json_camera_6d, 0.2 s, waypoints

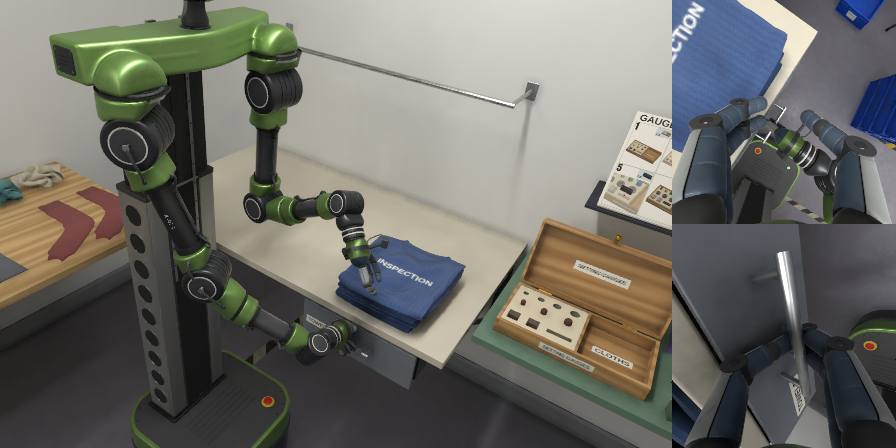R 46 362 1569, 31 39 87, -57 80 -15, 0, tips 0 4 139, 12 7 145, -12 9 146. L 103 165 1401, 38 82 43, -12 51 -85, 37, tips 0 27 145, 12 -26 146, -12 -26 146. Base. Camera 1854, 8 -84 -53
{"right": {"position": [0.046, 0.362, 1.569], "rotation": [0.759, 0.451, -0.470, -0.573, 0.805, -0.154], "gripper": 0.000, "thumb": [0.000, 0.004, 0.139], "index": [0.012, 0.007, 0.145], "middle": [-0.012, 0.009, 0.146]}, "left": {"position": [0.103, 0.165, 1.401], "rotation": [0.918, -0.273, -0.286, -0.115, 0.507, -0.854], "gripper": 0.037, "thumb": [0.000, 0.027, 0.145], "index": [0.012, -0.026, 0.146], "middle": [-0.012, -0.026, 0.146]}, "base": [0.000, 0.000, 0.000]}

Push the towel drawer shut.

{"right": {"position": [0.046, 0.363, 1.568], "rotation": [0.757, 0.451, -0.472, -0.575, 0.803, -0.155], "gripper": 0.012, "thumb": [0.000, -0.019, 0.145], "index": [0.012, 0.023, 0.146], "middle": [-0.012, 0.023, 0.147]}, "left": {"position": [0.103, 0.164, 1.402], "rotation": [0.918, -0.274, -0.286, -0.115, 0.507, -0.854], "gripper": 0.037, "thumb": [0.000, 0.027, 0.145], "index": [0.012, -0.027, 0.146], "middle": [-0.012, -0.027, 0.146]}, "base": [0.000, 0.000, 0.000]}
